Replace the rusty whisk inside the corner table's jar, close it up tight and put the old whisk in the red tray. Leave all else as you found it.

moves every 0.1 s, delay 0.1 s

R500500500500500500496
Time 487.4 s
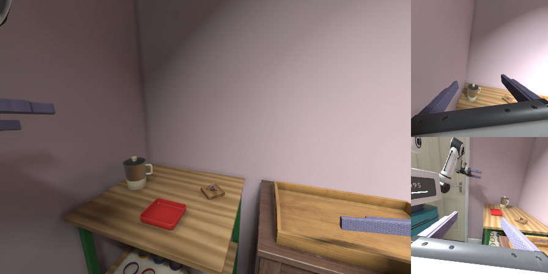C515 R563564304405512528529507596128e609584217 L397517351532515594591469474128e445479287 E535515

R502500501499503499500 L497506487498496503500
R504500502496507498492 L492515467495490507500
R506500501495510498500 L489518453493487509500
R507501502495511497488 L488516449493487509497
R506501503494511497500 L491511447492487508500
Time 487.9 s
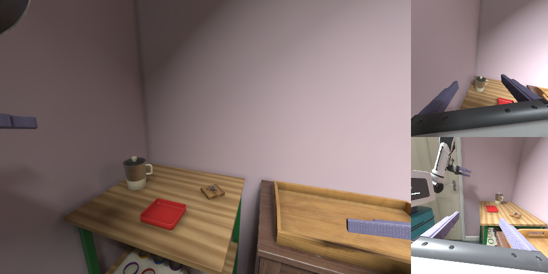C515 R564564304409517537539511591116e611584213 L393523336515524596597477490128e450479286 E535515

R506501503494510497497 L494505446492486507496
R507501502495510498500 L500497449491485507500
R507500502495511498496 L507490454491484506500
R507501502494511497500 L514483462491484505500
R507501502494510497496 L519479470492484505500
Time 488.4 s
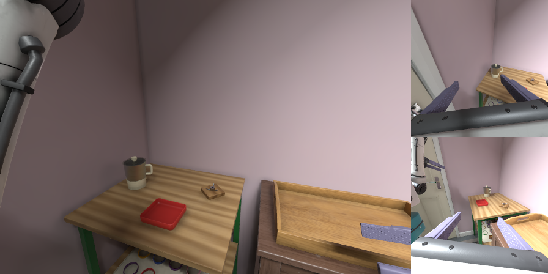C515 R568565306419526553558518579109e615582204 L393522309484538591597490521124e465480284 E535515

R507501502495510497500 L522477480493484505500
R507500502495511497496 L525477490494483506497
R507500502495511497500 L528478503496483507500
R508501501495510497496 L529480515498484508500e539563536
R508501501494510498500 L531483524500486510500e531571535
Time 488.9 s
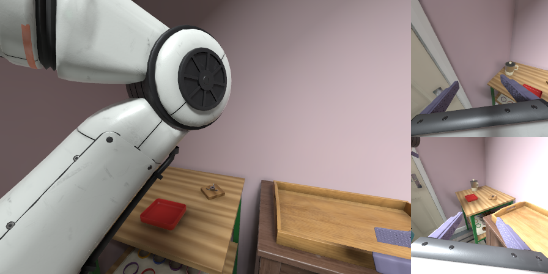C515 R572565307433537565574522564097e618577198 L407510303452543577586505551122e493500295 E535515

R507501501494510498496 L535486530501488512500e525578529
R507501501495510497500 L539489533503492513500e519579520
R508501501495511497497 L542493533505496513497e512576512
R507501501494511497500 L544498531506499512500e507570505
R507500501494510497496 L545501530506502512500e502566499
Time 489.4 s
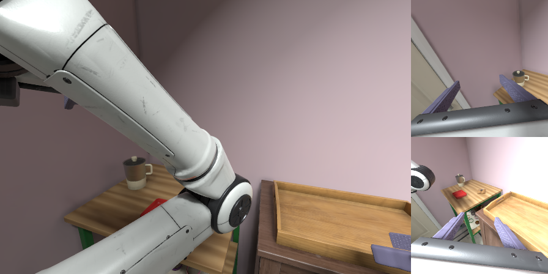C515 R576565307449547572586524545090e620571193 L428504319431525568572520566118e505542308 E535515

R507500500495510497500 L548504527506505512500e499559493
R508500500495511497496 L550507524507508511500e496556490
R508502500494511497500 L551509520507510510500e494550487
R508501500494510497496 L552512517506511509497e492545486
R507501500495510497500 L553515512505512507500
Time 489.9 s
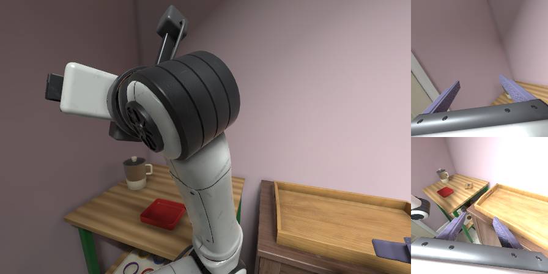C515 R580566307467557575595522524078e622565194 L455507332436501577575527561118e504575305 E535515

R508501500495511497496 L554517509505513506500
R507500499494511498500 L554519505504514506500
R507500500494510498496 L552522501504515505500e488531483
R508501500494510497500 L551524497503516504500e487528484
R508501499495511497497 L551526494502516503497e487526483
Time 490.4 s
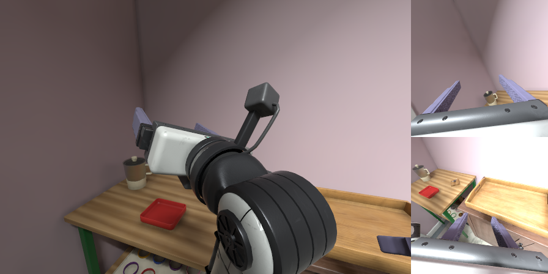C515 R585566307485567573598519502070e622559198 L484518335459487590585531543115e498595295 E535515

R507500499495511497500 L550527491501516502500e488523482
R508500499494510497496 L549528489501515502500e488521483
R508501499494510497500 L548528488500515502500e489518483
R508501499495511497496 L548529486499515502500e490515483
R507500498495511497500 L548529485498514501500e492513484
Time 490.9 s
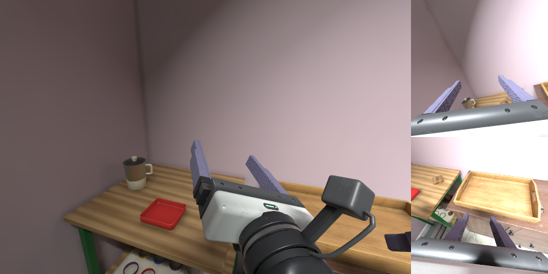C515 R589566307504574567597513480059e621554205 L512533329487484598592534517112e491608286 E535515

R507500498494510497496 L547530484497514501497e493511485
R508500498494510497500 L547530484497514501500e493510487
R507500498494511497496 L548529484497514501500e494508489
R507501498494511497500 L548529484497514502496
R507500498495510497500 L547530485497514502500
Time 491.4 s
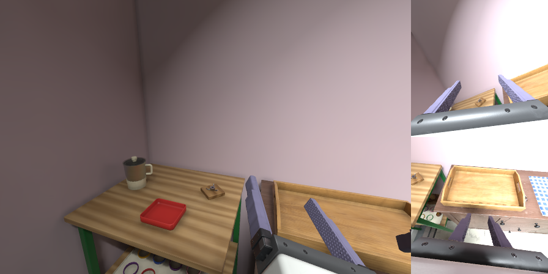C515 R594567306522581555591503458051e618547215 L541551319516489598592537489108e486615277 E535515

R505500499496507498500 L535523489498511501500
L515510495
R501500500500501500500 L502502499
hold
hold
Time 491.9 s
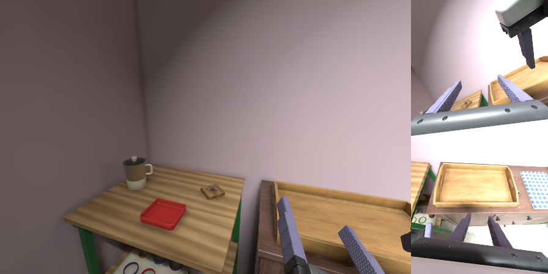C515 R595567305527582550588500452051e617545217 L550557316525491596591537480108e485616275 E535515

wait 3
R500498500 L500498500
R500494500e500493501 L500494500e501493502
R500488500e500487500 L500488500e500487502
R499483500e500482500 L500483500e500482501
R500478500e499479501 L500478500e502479500
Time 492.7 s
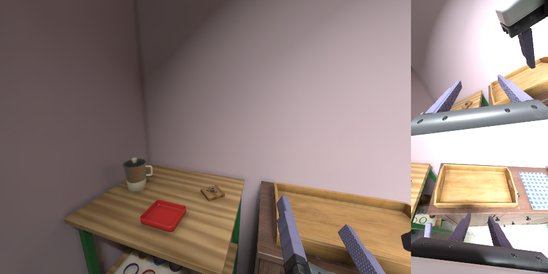C515 R595566305527582550588500452051e617545217 L549557316525491596591537480108e485616275 E535515

R500475500e499477502 L500475500e503478499
R500476500e499478501 L500476500e503478499
R500479500e500479501 L500478500e501479500
R500480500e500480500 L500480500e500480500
R500482500e500481500 L500481500e499481500
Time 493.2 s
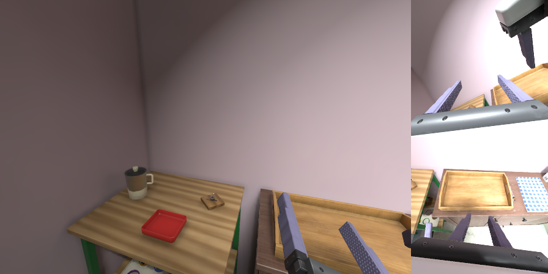C515 R595565305527582550588500452051e617544218 L550555316525491596591537480108e486615275 E535515

R500481500e500480500 L500481500e499480500
R500480500e500479500 L500480500e499479500
R500479500e500479500 L500480500e500479500
R500480500e500480500 L500480500e500480500
R500480500e500480500 L500480500e500480500
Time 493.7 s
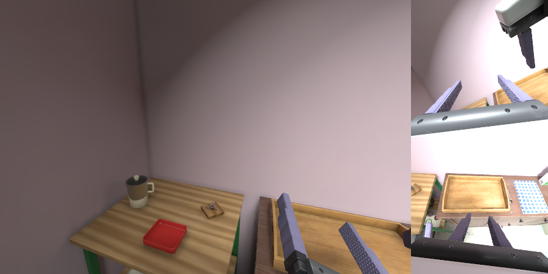C515 R595565305527582550588500452051e617544218 L550556316525491596591537480108e486615275 E535515

R500480500e500480500 L500479500e501479500
R500481500e500480500 L500480500e500480500
R500481500e500480500 L500481500e500480500
R500481500e500481500 L500481500e499480500
R500481500e500481500 L500481500e499480500
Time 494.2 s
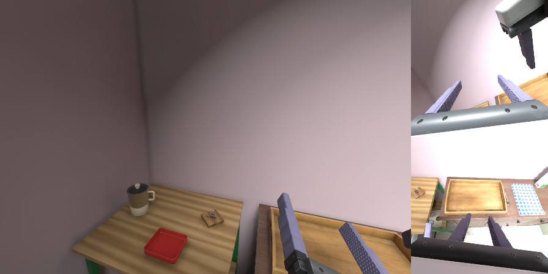C515 R595565305527582550588500452051e617544218 L550556316525491596591537480108e486615275 E535515

R500484500e500482500 L500485500e497482501
R500490500e501487499 L500490500e496486501
R500496500
hold
hold
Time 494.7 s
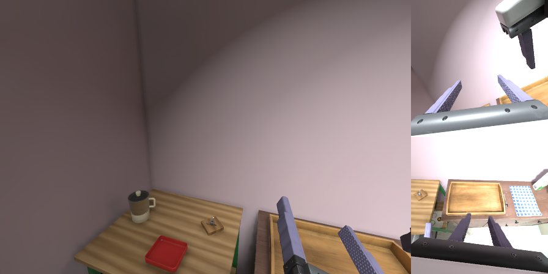C515 R595567305527582550588500452051e617545217 L550558316525491596591537480108e485616276 E535515

hold
hold
L500499500
B500500504
B500500512
B500500522
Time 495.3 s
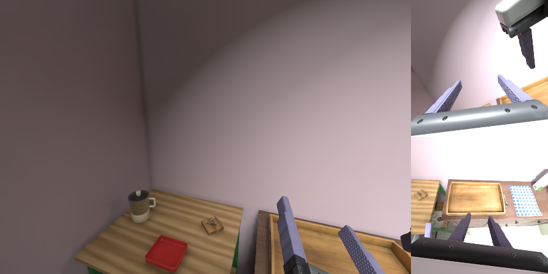C515 R595567305527582550588500452051e617545217 L550557316525491596591537480108e485616276 E535515

B500500531
B500500539
L499500501 B500500547
R499500501 B500500554
B500500560
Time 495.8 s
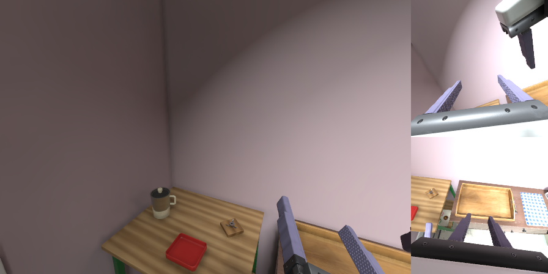C515 R595567305527582550588500452051e617545218 L549557316525491596591537480108e485616276 E535515

B500500566
B500500571
L499500500 B500500575
B500500578
B500500580
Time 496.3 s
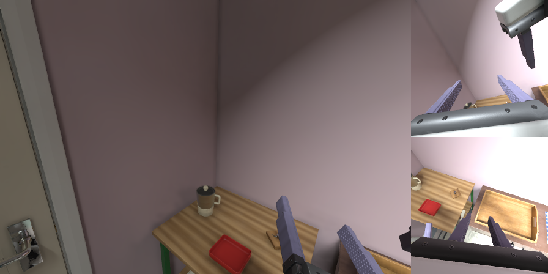C515 R595567306527582550588500452051e617545218 L549557316525491596591537480108e485616276 E535515

B500500580
B500500579
B500500578
B500500575
B500500571
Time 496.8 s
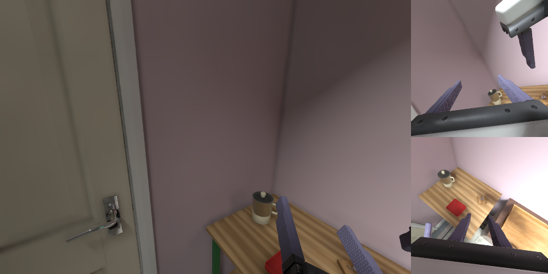C515 R595567305527582550588500452051e617545218 L549557316525491596591537480108e485616276 E535515

B500500567
B500500561
B500500554
B500500547
L501499499 B500500540
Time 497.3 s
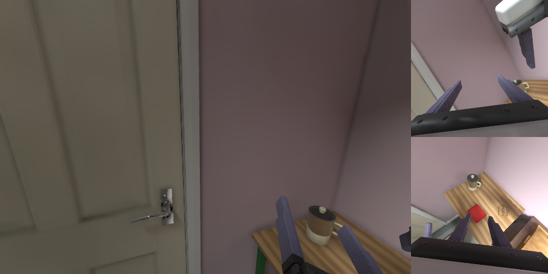C515 R595567305527582550588500452051e617545218 L549557316525491596591537480108e485616276 E535515

B500500531
B500500522
R501499499 B500500513
L501500499 B501500505
R501500499 B508500500
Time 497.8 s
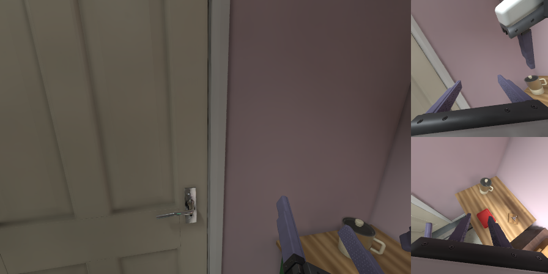C515 R595566305527582550588500452051e617545218 L549557316525491596591537480108e485616276 E535515

B519500499
B532500500
B542500500
B551500500
B557500500
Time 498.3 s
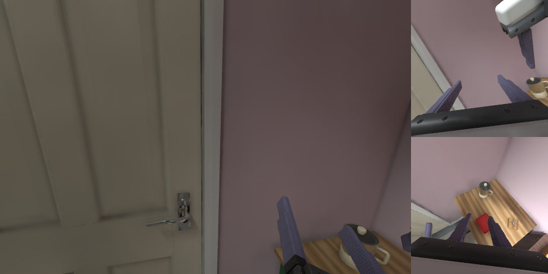C515 R595566305527582551588500452051e619545220 L550557316525491596591537480108e487616278 E535515

B562500500
B564500500
B564500500
L500500500 B561500499
B555500499
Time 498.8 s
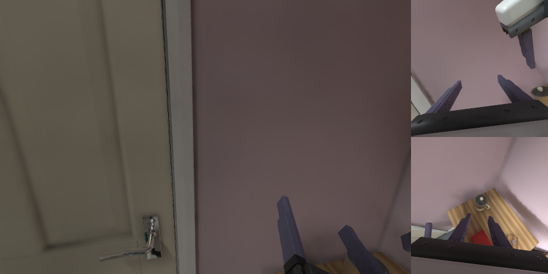C515 R595567305527582550588500452051e617545217 L550557316525491596591537480108e485616275 E535515

B548500500
B540500500
B529500500
B517500500
hold
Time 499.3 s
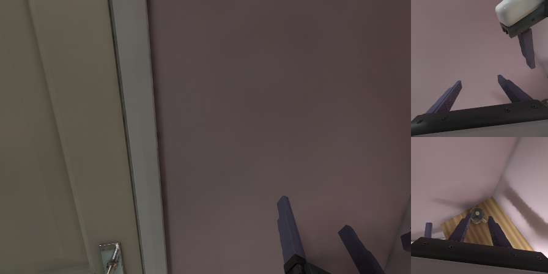C516 R595567305527582550588500452051e616545217 L550557316525492596591537480108e485616275 E535515

hold
hold
hold
hold
hold
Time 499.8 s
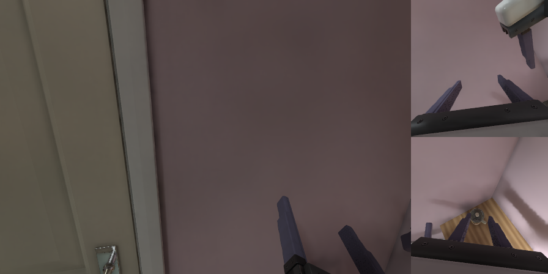C515 R595566305527582550588500452051e617545217 L550557316525491596591537480108e485616275 E535515

hold
E492504
E470513
E439527
E406541
E379553
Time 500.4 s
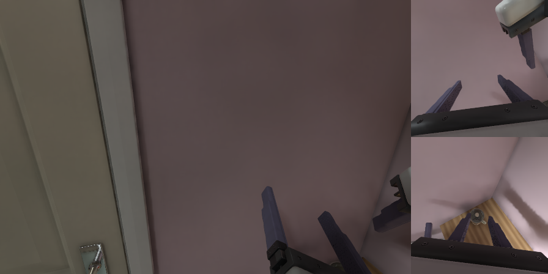C518 R586565315522582553592500462051e617544230 L540556321515491599592537490108e480615274 E529518

E360561
E352565
E355564
E370557
E395546
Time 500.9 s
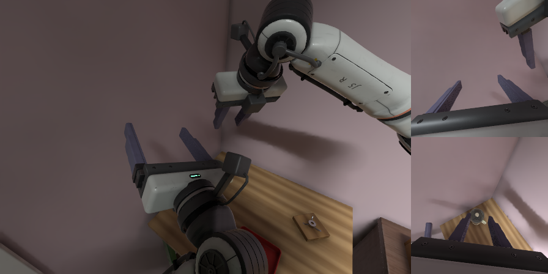C536 R504558351481582554594500533051e584536309 L466548324445491583575537554108e453607249 E487536

E428532
hold
hold
hold
hold
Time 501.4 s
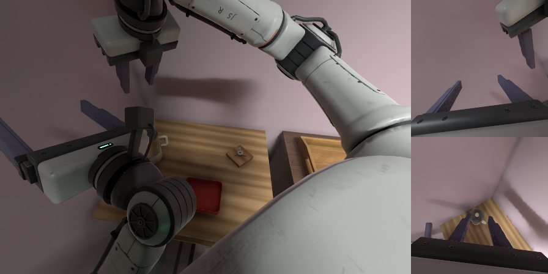C546 R456554345461582542574500567051e547532336 L431545306417491556549537579108e448603231 E465546

hold
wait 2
R497508501500502500500 L504520509499505495500
R495517502500505500500 L509540519497510490500
R494521502500506500500 L510547522496511489500e500510482
R494520502500506500500 L510546521497511489500e497509483
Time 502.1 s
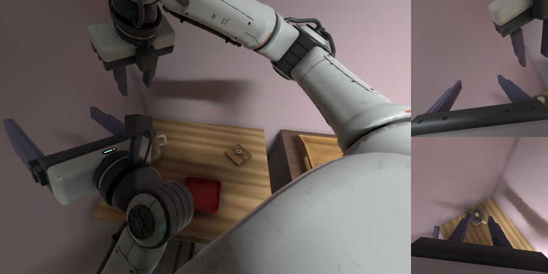C546 R455557345463582544576500565051e545534337 L433553309421498561557535574108e449606227 E465546

R494520503500506500500 L511546521497512488500e497509482
R494520503500506500500 L511546521496512488500e498508483
R493520502500505500500 L511545521496512489500e496506484
R494520502500505500500 L511545520497512489500e494505485
R494520502500506500500 L512546520497512488500e493504486
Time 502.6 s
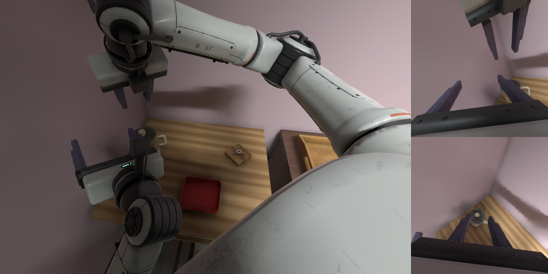C546 R451568346468582547583500556051e540538336 L438578321438518576578525558108e448610218 E465546

R494520502500506500500 L512545520496512488500e492503488
R494520503500506500500 L512545520496512489500e491502490
R494520503500506500500 L512545520496511489500e490502492
R494519502500505500500 L512545519497511488500e488500495
R495518502500505500500 L511541518497511489500
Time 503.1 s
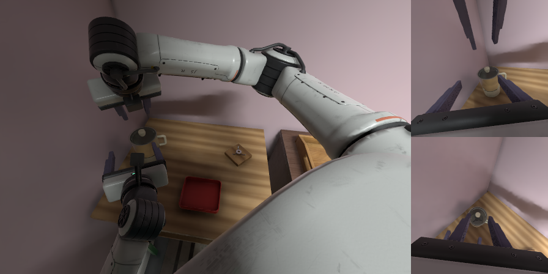C546 R448580348474582551589500546051e535543335 L445604332461535585592509538108e444612212 E465546

R497511501 L507525511498507494500
R499504500500501500500 L502508503499503498500
hold
hold
R497514506 L496514513
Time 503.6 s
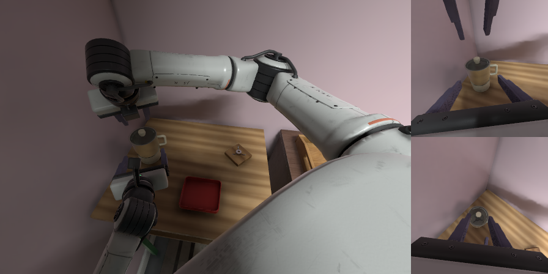C546 R446585348476582552591500541051e533545335 L448615337475541588596500528108e440611211 E465546

R495529511 L493528527
R495534513 L491533532
R495530512 L491532530
R495527510 L492526526
R496525509 L494521522
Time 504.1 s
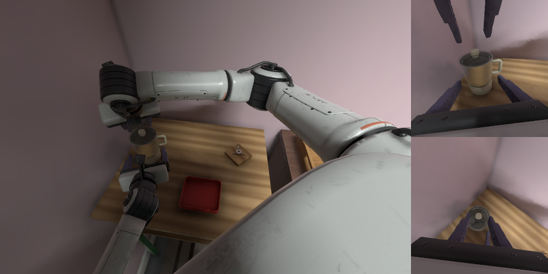C546 R444598353477582552591500542051e533551334 L444628350474541588596500528108e442609218 E465546

R497520509 L495516519
R497515507 L496512515
R497508504 L498506509
R499503501
L500500500
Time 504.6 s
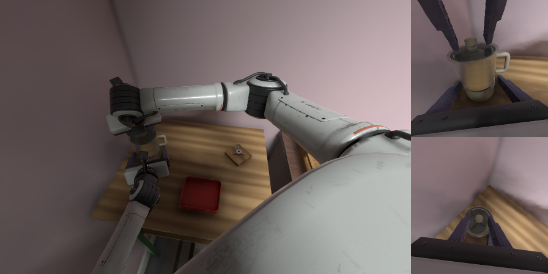C546 R442608358476582552591500542051e533556333 L442636359475541588596500528108e444606226 E465546

R501500500500500500460 L500500500500500500460
R501500500500500500460 L500500500500500500460
R500500500500500500460 L500500500500500500460
R500499500500500500460
R500500500500500500476 L500500500500500500460
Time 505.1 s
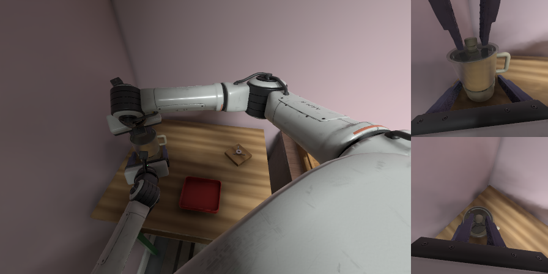C546 R442608357476582552591500542022e533556333 L442636359475541588596500528094e444606226 E465546

L500500500500500500460
L500500500500500500490
L500500500500500500490
L500500500500500500490
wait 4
R500496500 L500501500
R500492500 L500502500
R500488500
R499484500 L500504499
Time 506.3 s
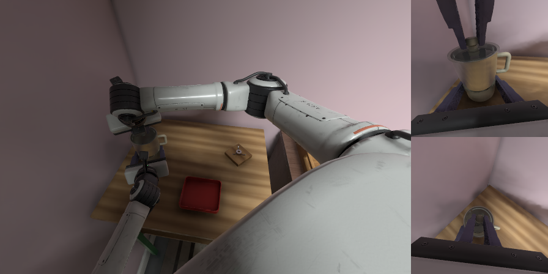C547 R443607357477583551591500542022e533555333 L442636359475540588596500528085e444606226 E465546

R499481500
R501488500
R500486500
R500486500
R500491500
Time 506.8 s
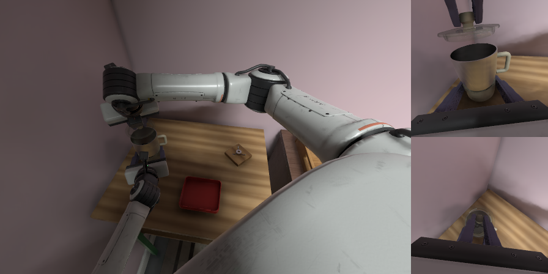C546 R442598357476582552591500542022e532552334 L442637359475540588596500528085e444606226 E465546

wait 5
R500501500
hold
hold
hold
R517501513
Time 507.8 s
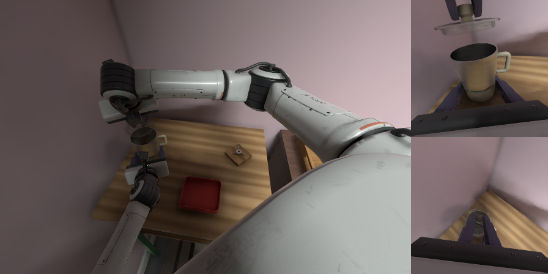C546 R442597357476582552591500542022e532551334 L442637359475540588596500528085e444606226 E465546

R533501526
R540502531
R539503530
R536508529
R533517526
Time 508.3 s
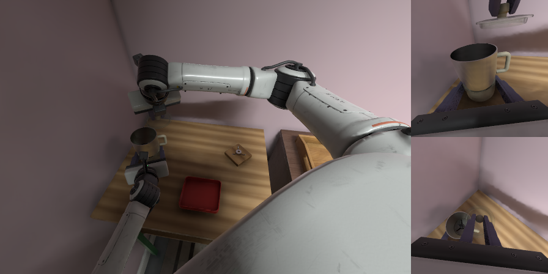C546 R458598370476582552591500542022e549551336 L442637359475540588596500528085e444606226 E465546

R526529520e526507497
R517540513e516512496
R508546506e506516496
R502548502e499517496
R500547500
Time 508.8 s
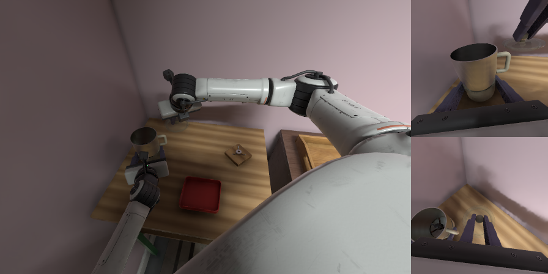C546 R470615379476582552591500542022e560556334 L442636359475540588596500528085e444606226 E465546

R500545499
R500534499
R499520500
R500508500
hold
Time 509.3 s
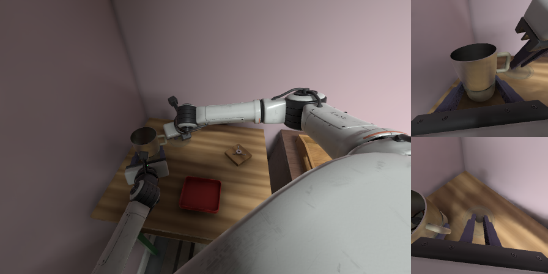C546 R470635379476582552591500542022e559565332 L442637359475540588596500528085e444606226 E465546

R500500500
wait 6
R500500500500500500524
hold
hold
R500500501
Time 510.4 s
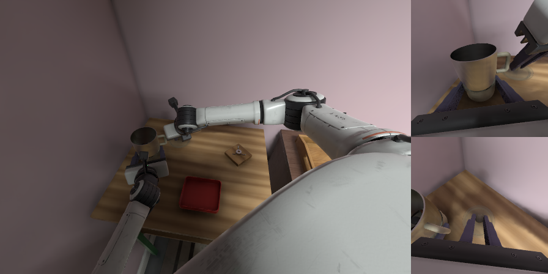C546 R470636379476582552591500542026e559565332 L442636359475540588596500528085e444606226 E465546

hold
hold
R500488498498501499500
R501466495494503498500
R500451493490505497500
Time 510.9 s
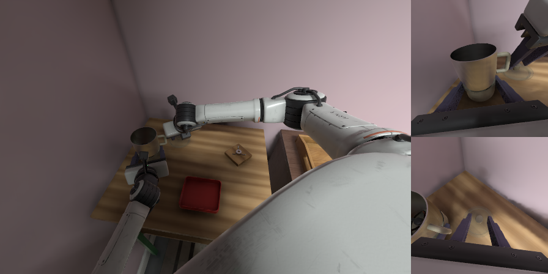C546 R470632378478584550591500541046e558564332 L442636359475540588596500528085e444606226 E465546

R497448492486506496497
R488455488484507495500
R479466483483507494500
R469479477483507494500
R461490473483507495500
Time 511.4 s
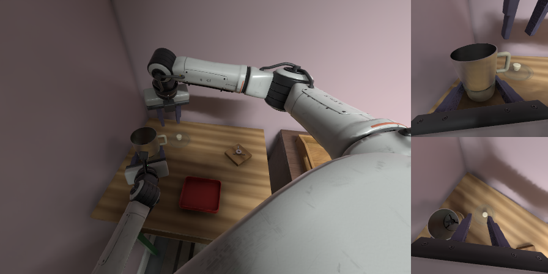C546 R464608371490596527596502529043e546552336 L442636359475540588596500528085e444606226 E465546

R458498472484507495497
R459501473486507496500
R465502477488506496500
R480502487493504498500
R494501496
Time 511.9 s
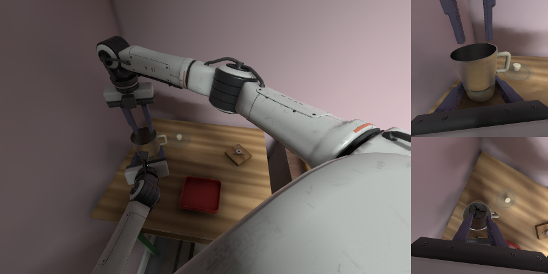C546 R443607357500600500599500517040e513547327 L442637359475540588596500528085e444606226 E465546

hold
hold
hold
R500500501500502500500
R500500501500516500500
R500500501500530500500
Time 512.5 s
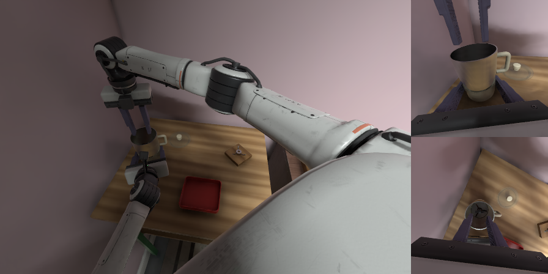C546 R443607357500600500599500515040e511546325 L442637359475540588596500528085e444606226 E465546

R500501500500536500500
R500501500500538500500
R500500500500538500500
R500502500500536500500
R500513501500529500500
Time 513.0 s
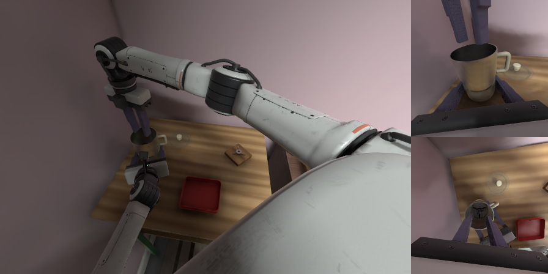C546 R443607357500600500584501446040e511547325 L442637359475540588596500528085e444606226 E465546

R500524501500522500500
R500530500499519500500
R500530501500517500500
R500528501500510500500
R500523500500503500500
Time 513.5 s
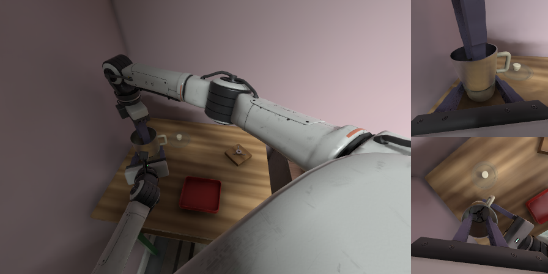C546 R443619357500600500558500419040e511553324 L442636359475540588596500528085e444606226 E465546

R500514500
hold
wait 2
R500500500500500500460
hold
hold
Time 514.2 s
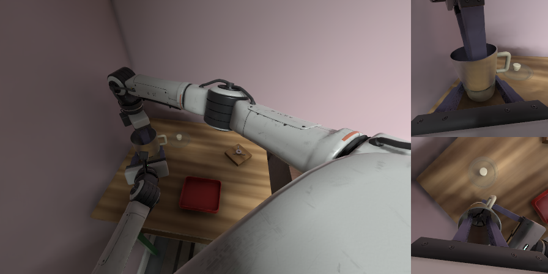C546 R443626357500600500556500417040e510556323 L442636359475540588596500528085e444606226 E465546

hold
hold
hold
R500500500500488500500
R500500500500467500500
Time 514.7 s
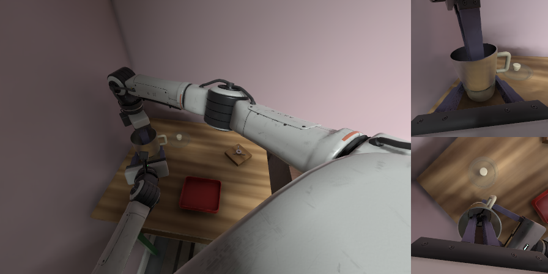C546 R443626357500600500556500417017e510556323 L442636359475540588596500528085e444606226 E465546

R500500500500452500500
R500500500500448500500
R500500500500447500500
R500500500500447500500
R500500500500447500500
